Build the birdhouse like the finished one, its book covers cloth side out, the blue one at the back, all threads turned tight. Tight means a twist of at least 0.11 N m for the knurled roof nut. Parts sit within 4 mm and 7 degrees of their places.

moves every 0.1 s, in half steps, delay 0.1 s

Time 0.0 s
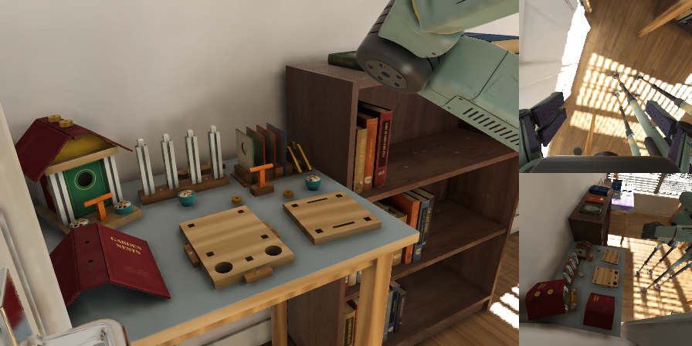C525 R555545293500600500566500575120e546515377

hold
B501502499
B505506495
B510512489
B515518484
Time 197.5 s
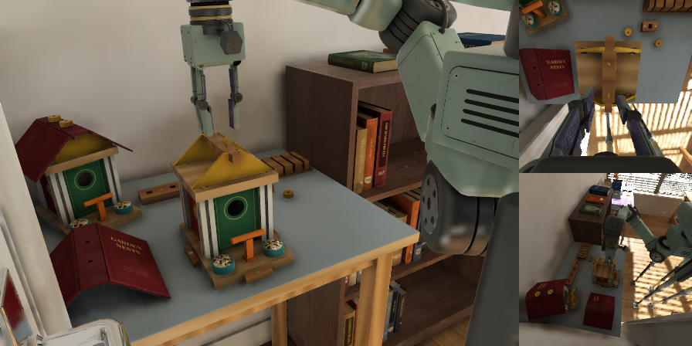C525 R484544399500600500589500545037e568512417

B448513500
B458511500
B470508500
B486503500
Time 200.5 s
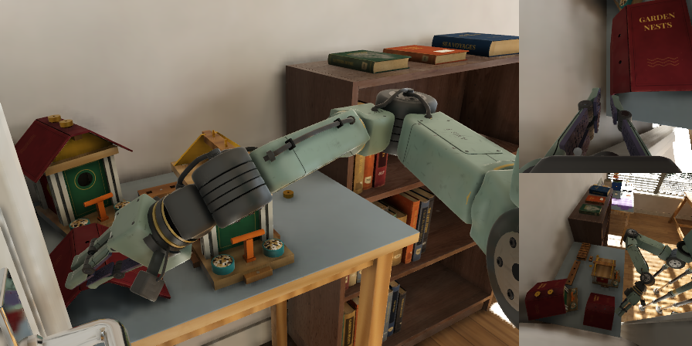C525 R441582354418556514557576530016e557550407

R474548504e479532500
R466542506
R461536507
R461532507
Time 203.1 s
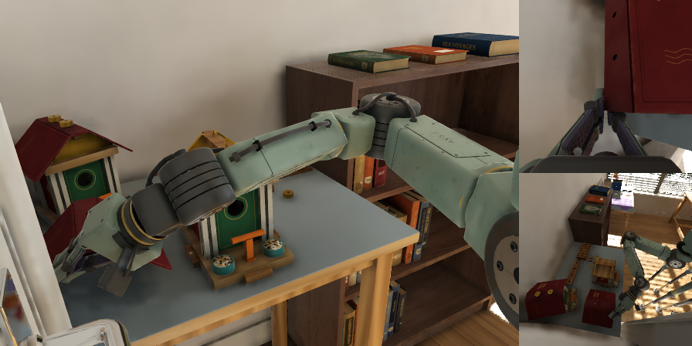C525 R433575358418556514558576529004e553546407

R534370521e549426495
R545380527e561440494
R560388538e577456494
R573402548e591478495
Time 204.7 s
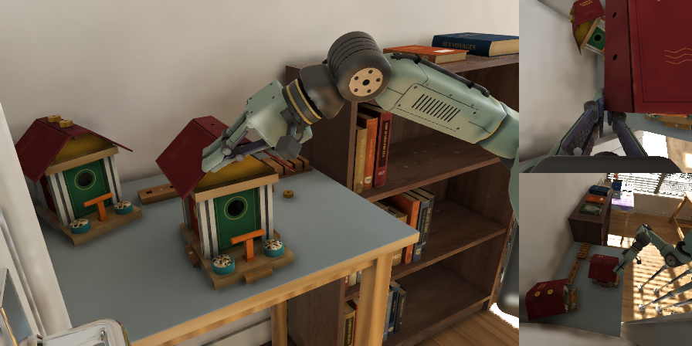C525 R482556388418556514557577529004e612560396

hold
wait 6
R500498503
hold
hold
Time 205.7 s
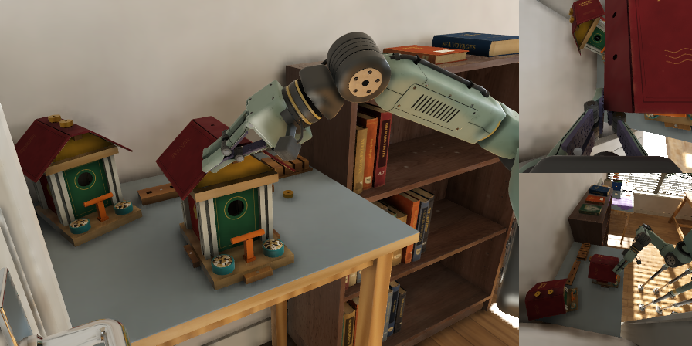C525 R482556389418556514557577529004e612560396

hold
R502502499e506498498
R500506497e506498498
R500508497
R502510499
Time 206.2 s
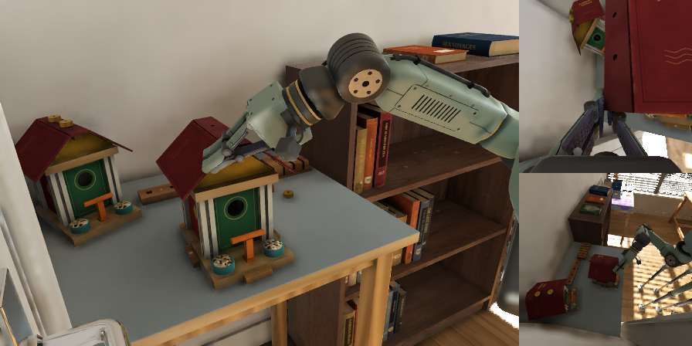C525 R482556388418556514557577529004e612560396

R503510500
R502512499
R500512500
R500510500
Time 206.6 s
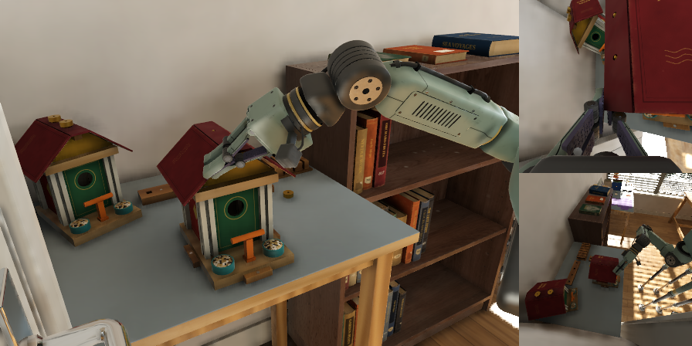C525 R482559388418556514557577529004e613562396

R500510500
R500508500
hold
hold
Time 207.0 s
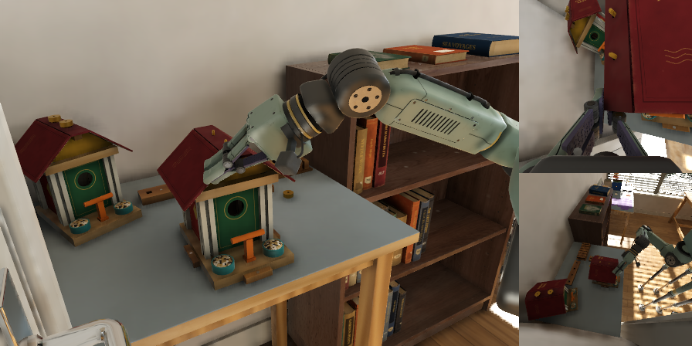C525 R482561388418556515557576530004e613563395

R500502500499500498536
R503502500
R503500500
R504496499
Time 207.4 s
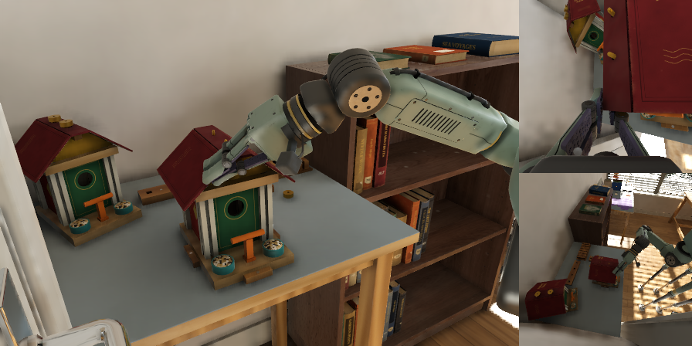C525 R482561388418556514558576529013e613563395

R517488496
R533478492
R549466492e540494476
R554456493e540488473
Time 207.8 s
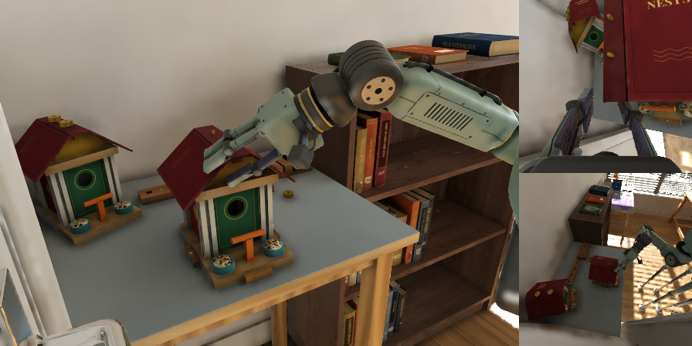C525 R487557387418556514558576529042e616563394

R548432501500494497500e524472485
R538416517498486491500e503456500
R530452553497464476500e471474522
R526506588501440462500e438492541
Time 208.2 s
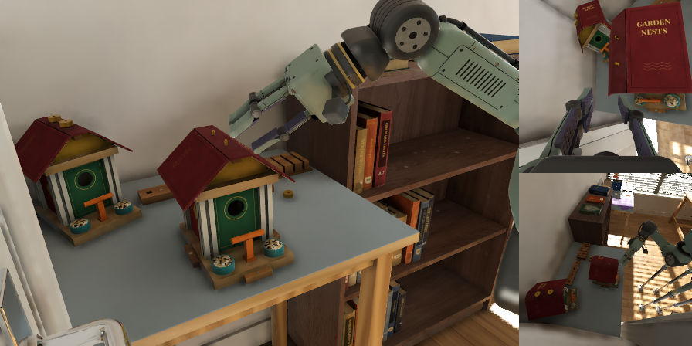C525 R498543391422563505560572536042e620556392

R525544608506424455500e423492548
R526556607510424454500
R529558610517424456500e415446539
R527560611524426458500e424410526
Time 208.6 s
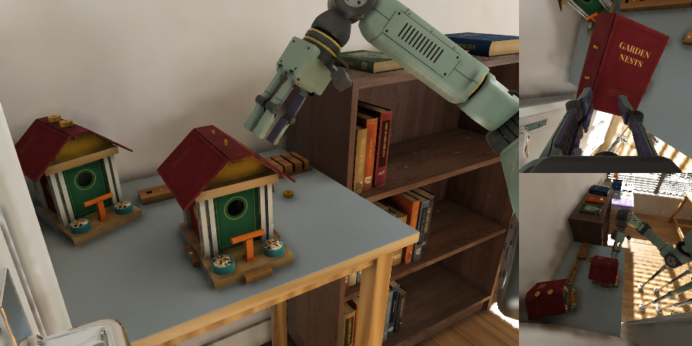C525 R503552411448582476552553567042e607555399

R529560615531426460500e437390510
R530560614536428466500e439394503
R529572607537432473500e447438503
R526590597534440478500e464492507
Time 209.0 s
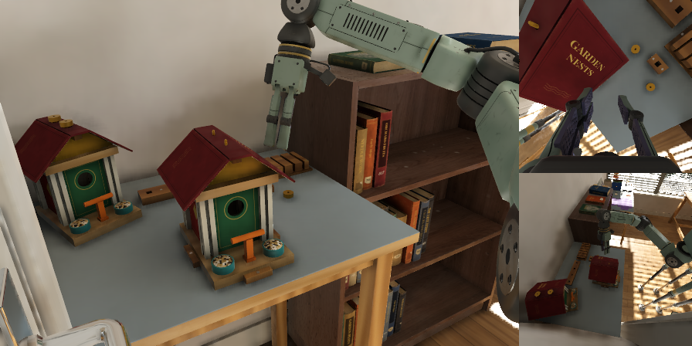C525 R509566437487597480513522597042e590533403

R520606581529452485500e487530509
R514614565526460491500e499540508
R511602549522470494500e505540506
R509584535517478496500e508534503
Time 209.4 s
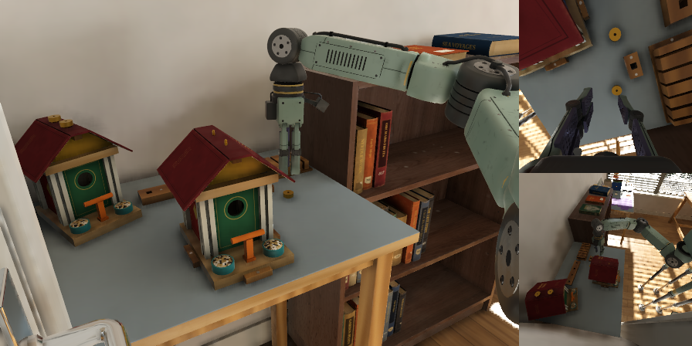C525 R513586450498600493487506599042e588538404

R504560520511486498500e505526503
R501536510e506516500
R500518503
hold
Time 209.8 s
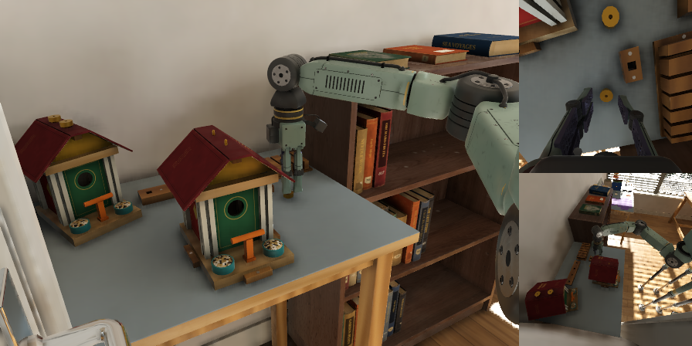C525 R513597454500600500478500598042e589544405

hold
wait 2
R498506501
R498512501
R498520501
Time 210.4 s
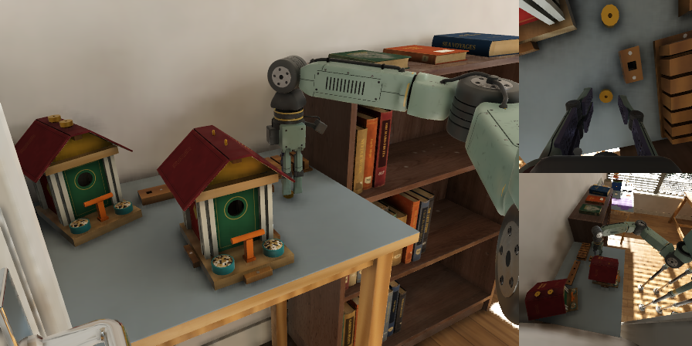C525 R513598454500600500479500598042e589545405

R500524500
R500518500
R500506500
hold
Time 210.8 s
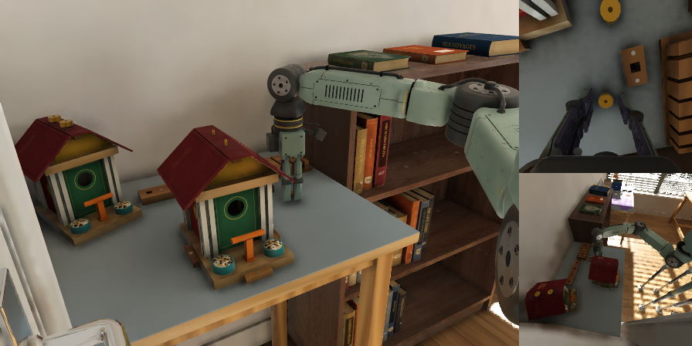C525 R513602454500600500479500598042e589547405

hold
hold
R500500500500500500460
R500500500500500500460
R500500500500500500460
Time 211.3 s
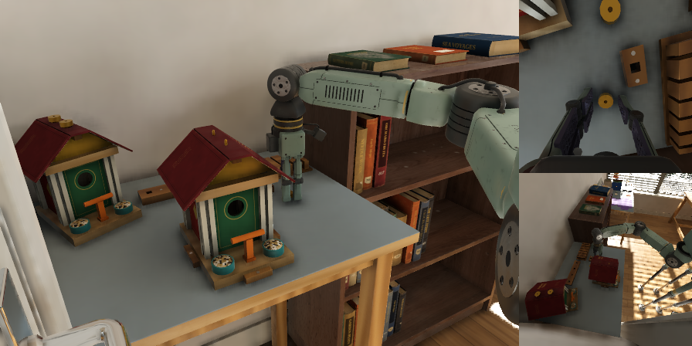C525 R513602454500600500479500598038e589547405

R500500500500500500462
hold
hold
hold
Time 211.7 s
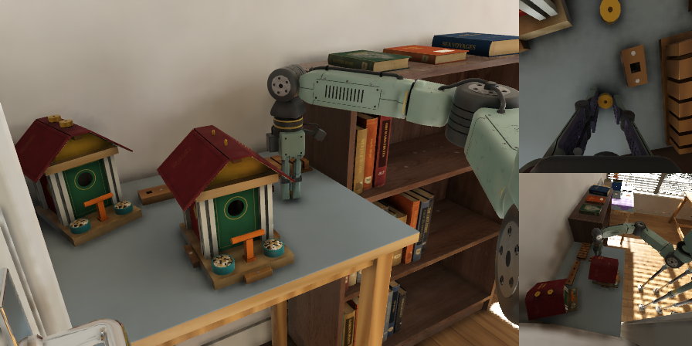C525 R513602454500600500479500598023e589547405

hold
hold
R500496500
R499488498500498500500
R495460491500488500500
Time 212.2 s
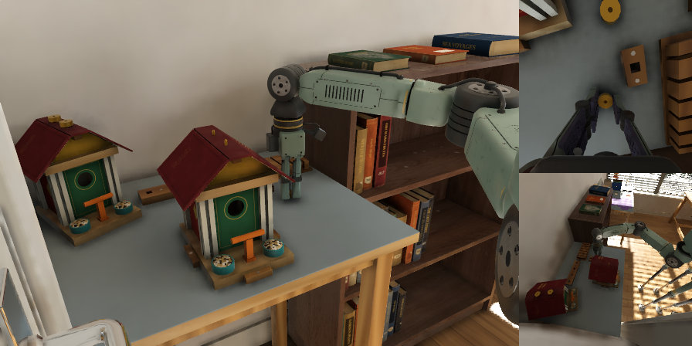C525 R513601454500600500478500598022e589547405

R489430481500474500500e495462497
R481404463500458500500e489448496
R474394451502444499500e485446495
R471390445500436500500e482448494
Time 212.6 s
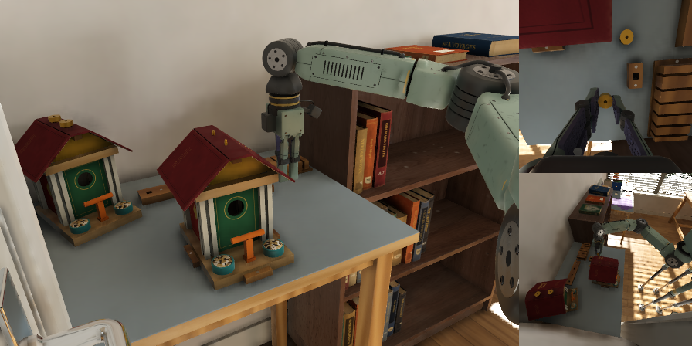C525 R509583447500600500451499587022e588537404

R469388442499432498500e478452493
R468398438499426498500e474456494
R464412434499420498500e477442486
R463422429500416500500e474442485
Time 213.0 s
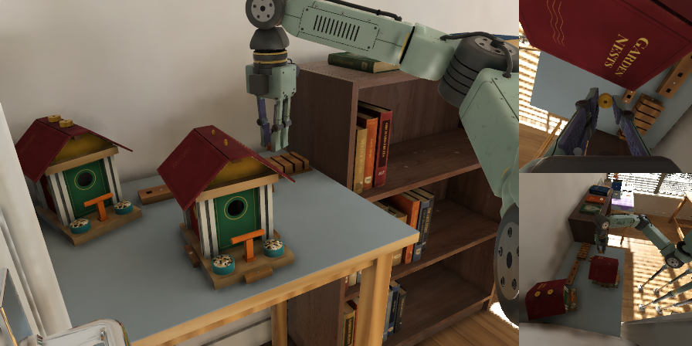C525 R502561434500600500413500549022e583526402

R461432428500416500500e471464491
R461442428498414501500e466482498
R463452429497416500500e463490500
R461460428499416498500e462494502
